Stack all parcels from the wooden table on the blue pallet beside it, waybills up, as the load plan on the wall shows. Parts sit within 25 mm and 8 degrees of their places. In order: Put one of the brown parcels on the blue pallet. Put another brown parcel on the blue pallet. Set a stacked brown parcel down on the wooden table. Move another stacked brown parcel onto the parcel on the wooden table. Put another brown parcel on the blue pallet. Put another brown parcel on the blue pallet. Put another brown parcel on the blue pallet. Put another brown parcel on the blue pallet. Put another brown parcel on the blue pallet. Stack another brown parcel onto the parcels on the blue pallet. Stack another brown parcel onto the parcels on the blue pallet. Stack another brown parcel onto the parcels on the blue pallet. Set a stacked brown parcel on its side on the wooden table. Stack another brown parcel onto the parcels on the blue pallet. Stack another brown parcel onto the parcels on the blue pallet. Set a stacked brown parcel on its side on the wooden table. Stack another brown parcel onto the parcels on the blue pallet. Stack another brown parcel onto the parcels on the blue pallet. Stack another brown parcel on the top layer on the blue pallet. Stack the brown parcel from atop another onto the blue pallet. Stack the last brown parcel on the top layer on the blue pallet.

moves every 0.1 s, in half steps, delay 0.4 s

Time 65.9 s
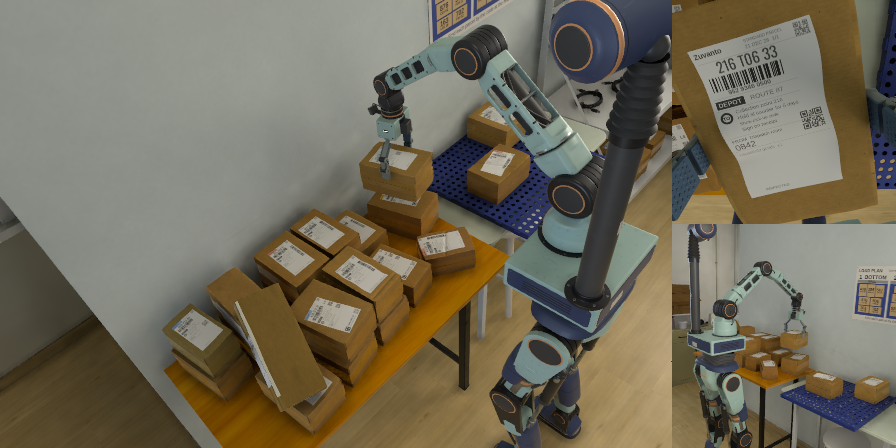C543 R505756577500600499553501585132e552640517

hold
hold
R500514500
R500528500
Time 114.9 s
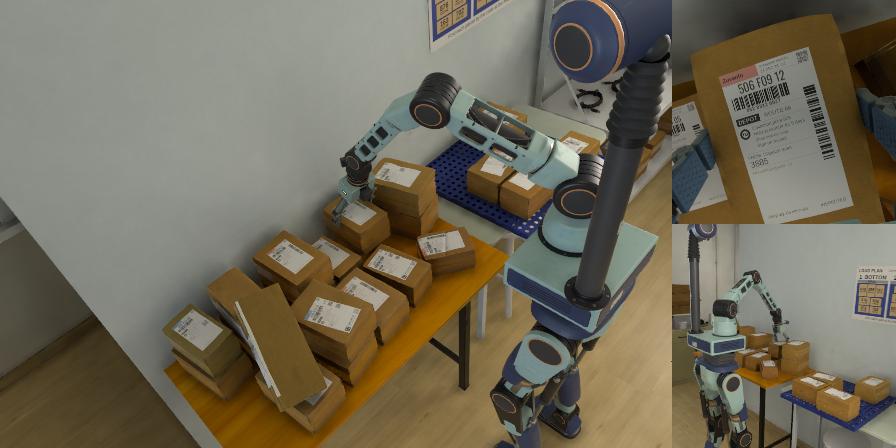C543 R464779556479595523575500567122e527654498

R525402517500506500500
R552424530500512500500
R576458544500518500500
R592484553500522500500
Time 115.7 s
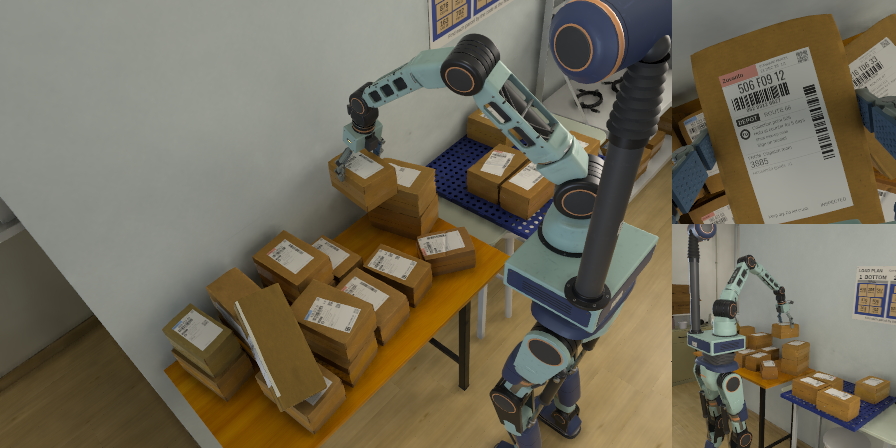C543 R477742564482595525581500558122e543632491

R597496556500526500500
R598496555501528498500
R596496554500526500500e512498519
R597498556500526500500
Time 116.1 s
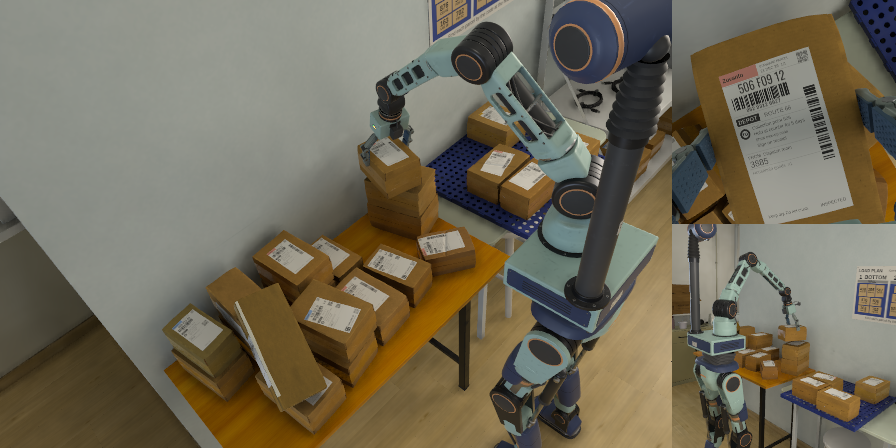C543 R498742576487595528591500542122e549629494

R598498555501526498500
R598498555501528498500
R594496553500526500500
R599496556500528500500
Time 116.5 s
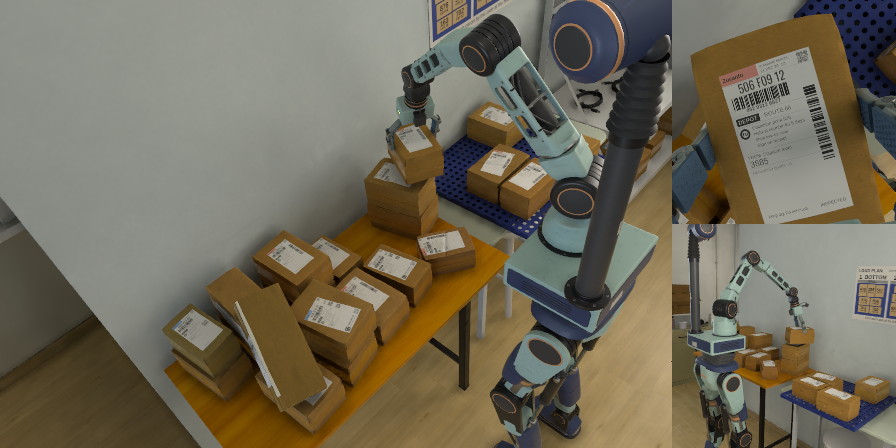C543 R520742588492595530597501523122e554627499

R598496555500528500500
R595496555501526498500
R595496555501526498500
R598498555501526498500
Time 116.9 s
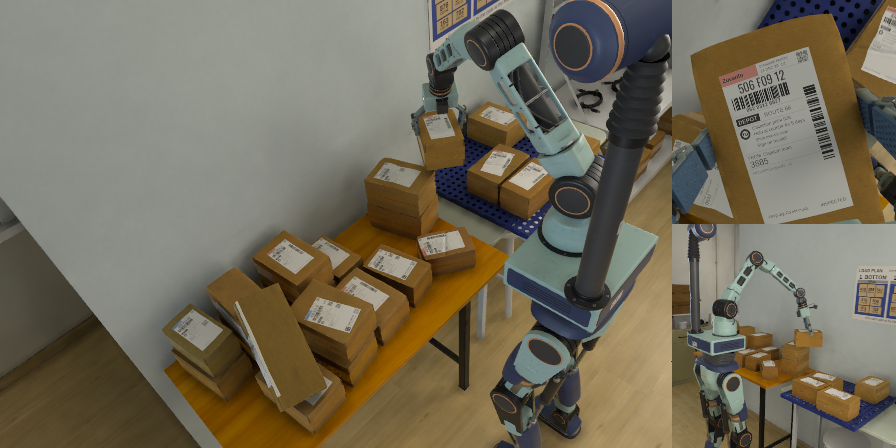C543 R541742600499595531600500502122e557628505

R598496555502526501500
R598496555502528501500
R594496553500526500500
R593496554501526498500
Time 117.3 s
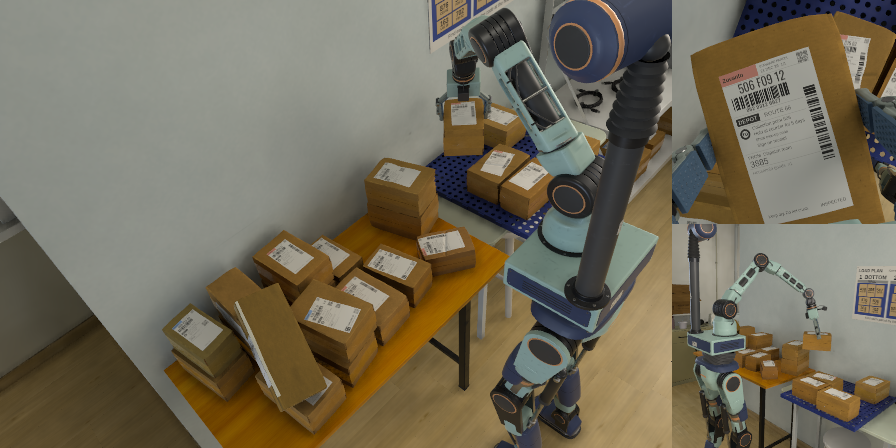C543 R562742613506595530598500482122e561631514

R598496555503526499500
R598496555503524499500
R596496554503524499500
R595496555500526500500
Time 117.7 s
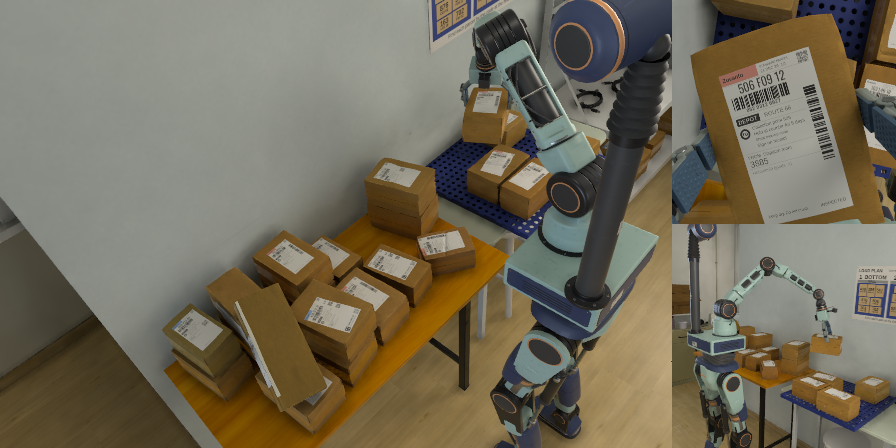C543 R583742625512595528592500462122e566637524

R595496555500524500500
R598498555503524499500
R594508553503522499500
R581524547503520499500
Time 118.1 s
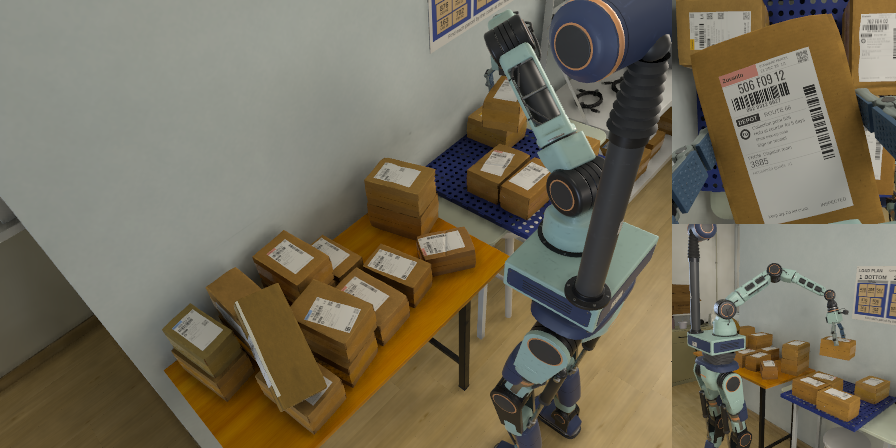C543 R605742637517595525583500444122e573646536

R551560532503512499500
R520590514503504499500
R501600505e493552517
R497592501
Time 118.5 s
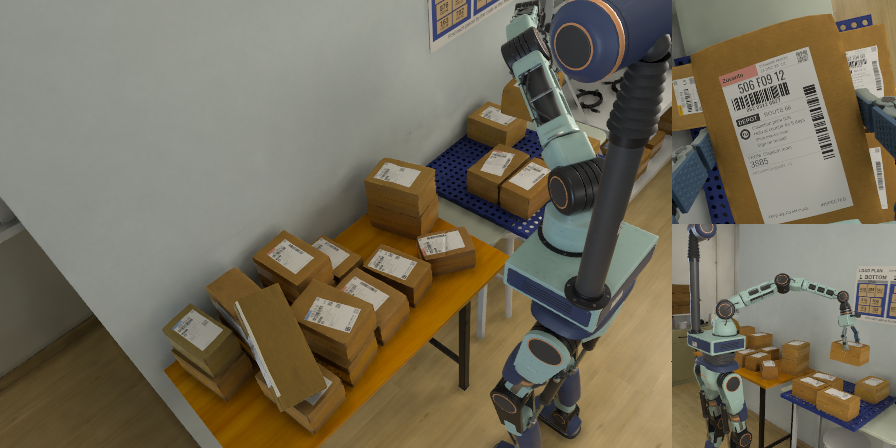C543 R626743648522595521572499430122e586661548

R498574499
R498546499
R498520499
R498504499
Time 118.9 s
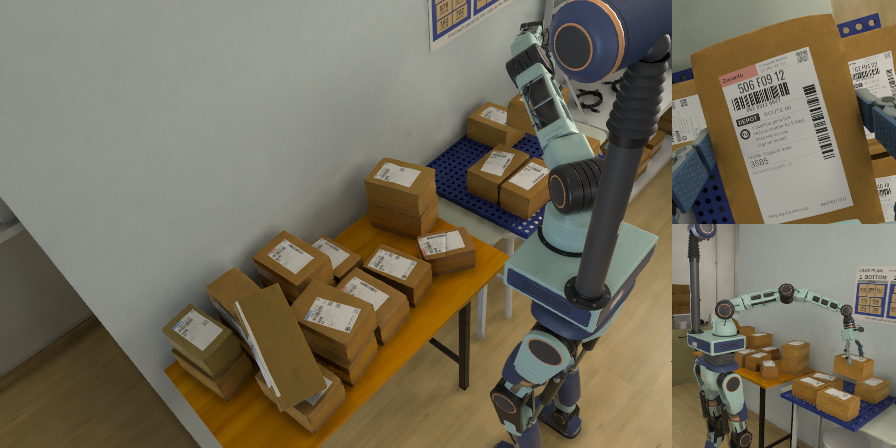C543 R631763652523595521569500427122e591675554

hold
hold
hold
hold
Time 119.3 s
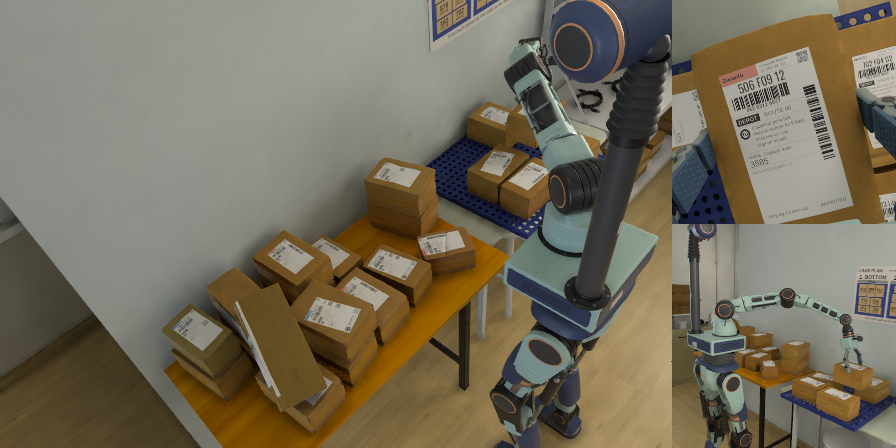C543 R631773652523595521569500427122e591681556

R500512500
R500530500
R498550499
R497556498
R496560495
R495562497
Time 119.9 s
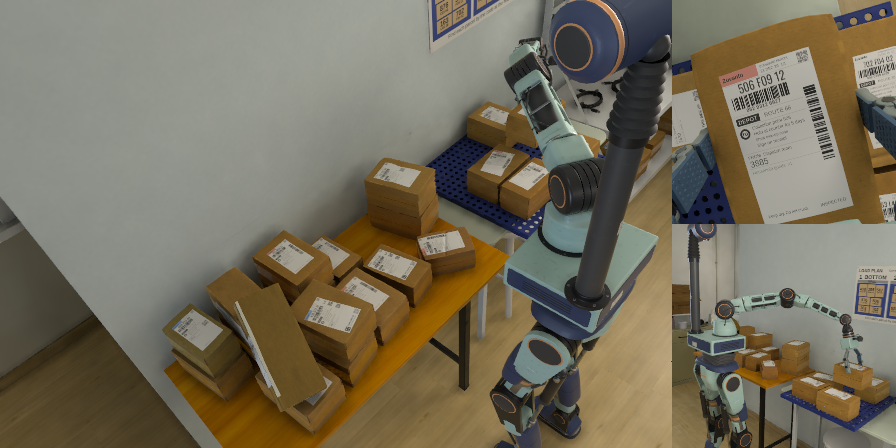C543 R631774652523595521569500427122e591682556

R495562497499500502500
R494558499
R497544498
R498530499
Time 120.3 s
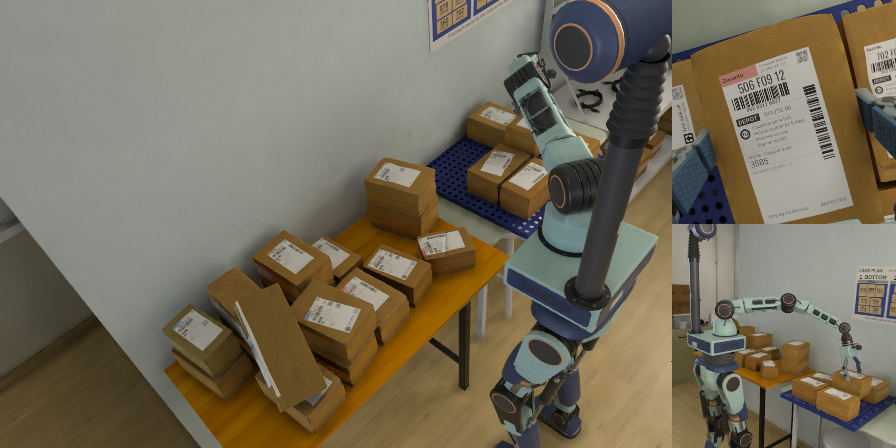C543 R630787651523595521569500427122e592689557

R498522499
R499518497
R499510497
R498500499
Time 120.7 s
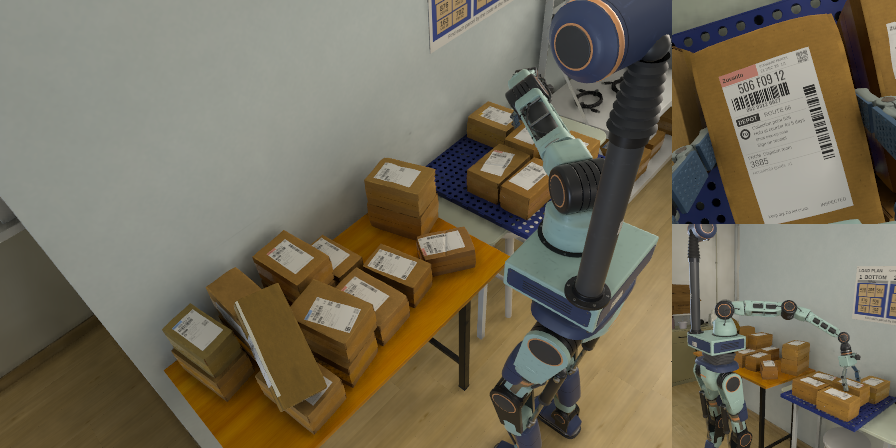C543 R629800651522595521569500427122e593699558

hold
hold
R500502500500500500510
R500502500500500500507
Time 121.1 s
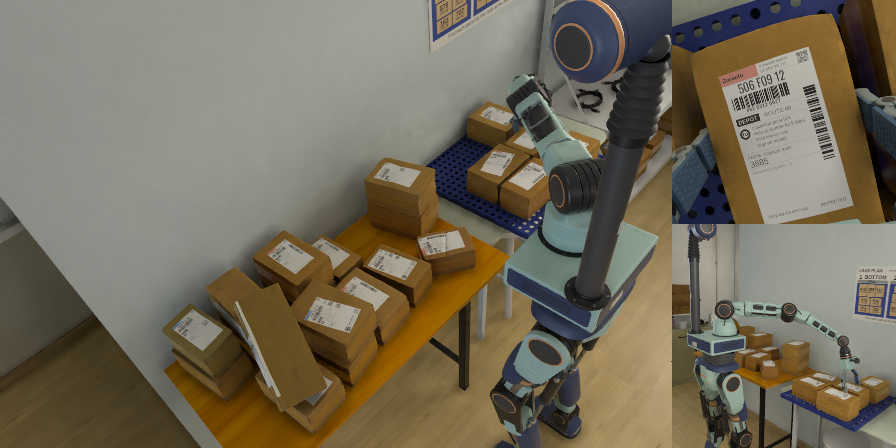C543 R629804651522595521569500427122e594702558

hold
hold
R501498498502500501500
R501492498504500505500
R500488500506500506500
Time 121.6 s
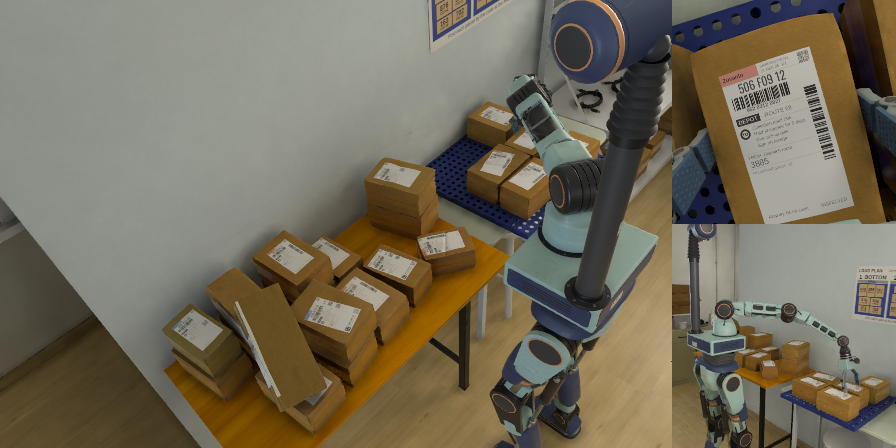C543 R629804651522595521569500427129e594702558

R502488501506500506500
R500488500506500506500
R501488498506500506500
R500488500506500506500
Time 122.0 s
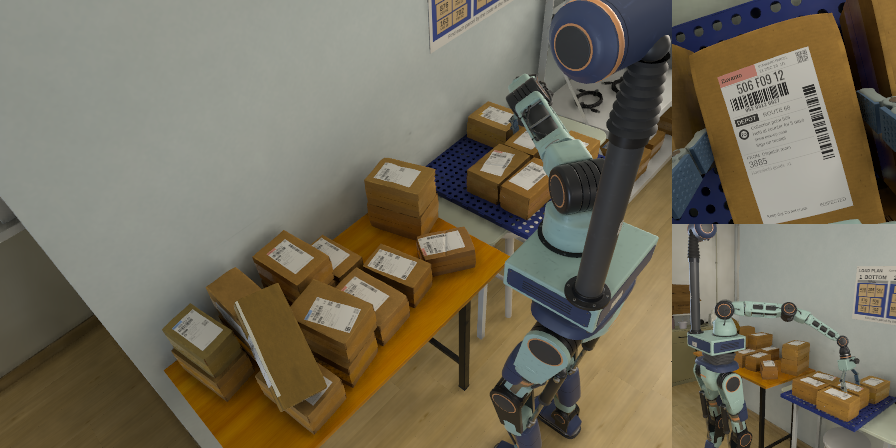C543 R629803651521595523569502427129e594700558

R500488500506500506500
R496490502506500506500
R490494508
R489498510
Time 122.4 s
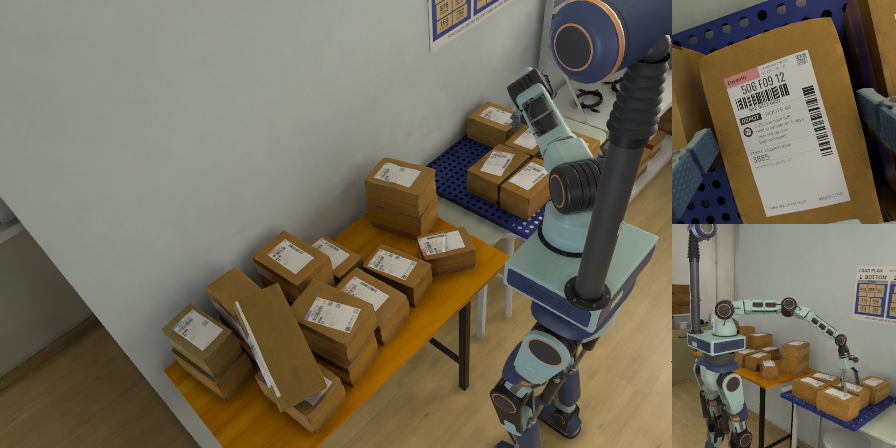C543 R629801651517595527568509428129e594693558

R493500508
hold
hold
hold
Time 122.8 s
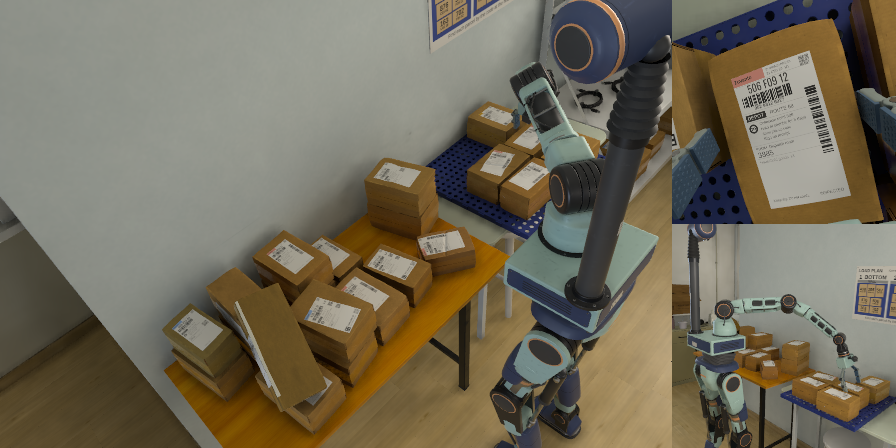C543 R628799651513594531568514428129e595690557

R502486497
R506470494
R515460483
R527460469499500502509
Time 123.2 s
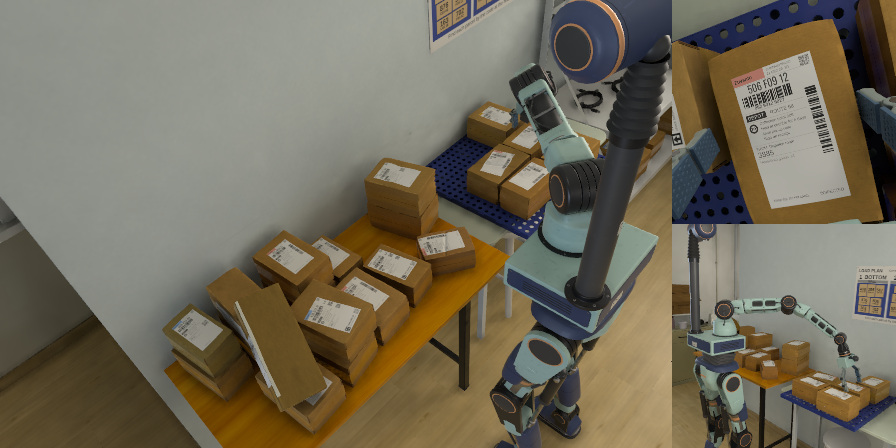C543 R628799652513594531568514428129e595691557

R547476451500500504500
R563494432e535442488
R569504425497500505500e547448483
R567504425497498505500e558454483
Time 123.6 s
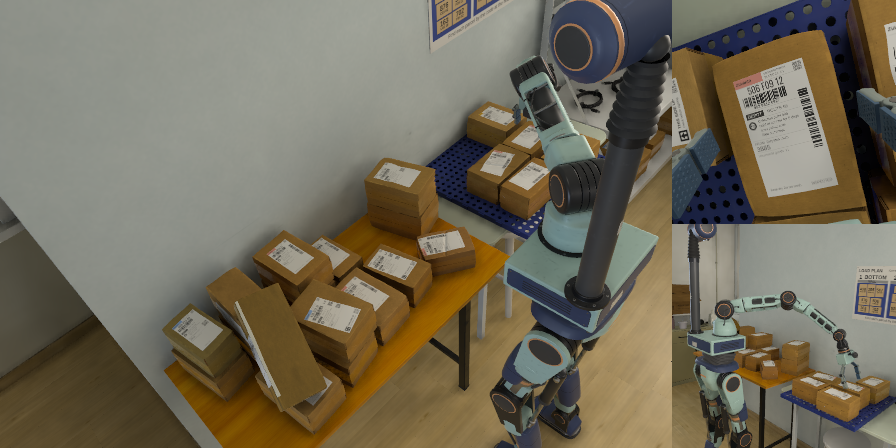C543 R630792650513594531568514428129e594684557

R562508434497498505500
R551514444498500503500
R532530465
R514542485499500502500
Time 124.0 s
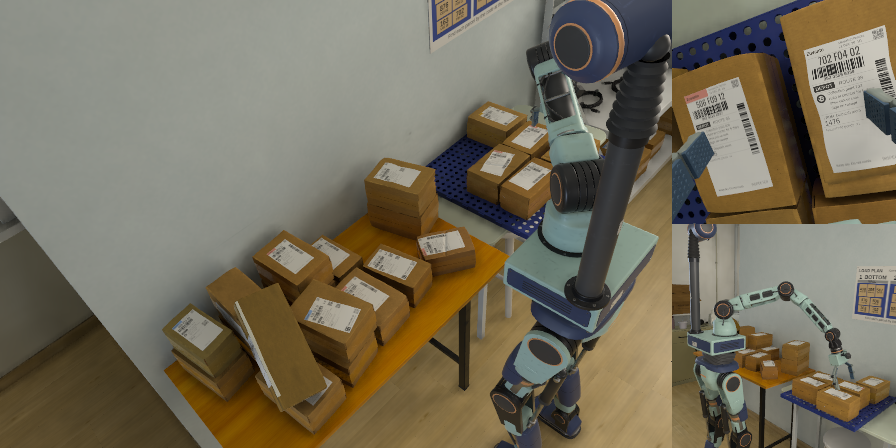C543 R643790635510595531568516428138e602671553

R498538499
R489522510
R485508517
R484504516
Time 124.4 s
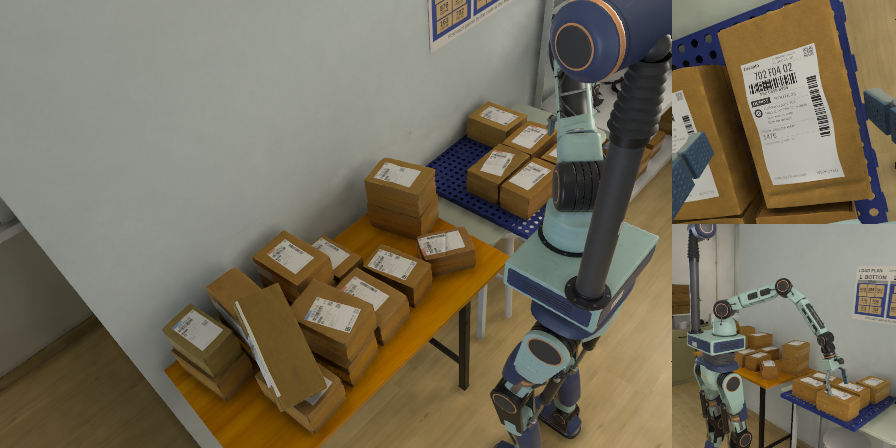C543 R652795625507595530568517429138e613666550

R483500518
R484500516
R489500510
hold
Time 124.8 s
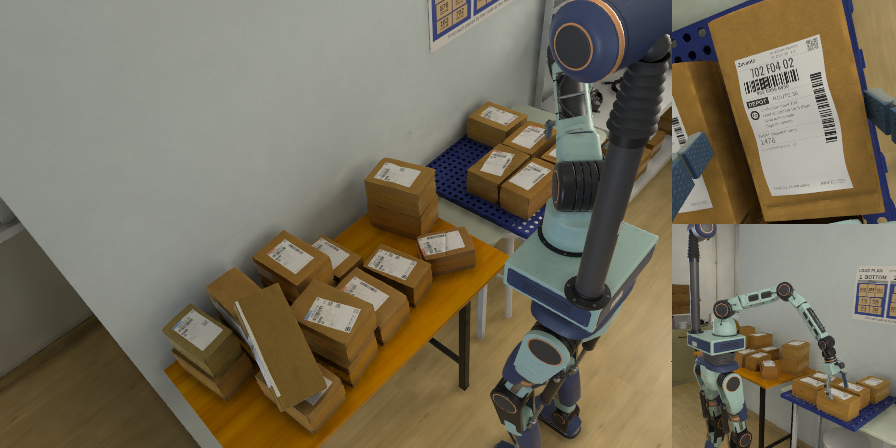C543 R650800627507595530568517429138e613671552

hold
R503484499
R504464498
R504440498
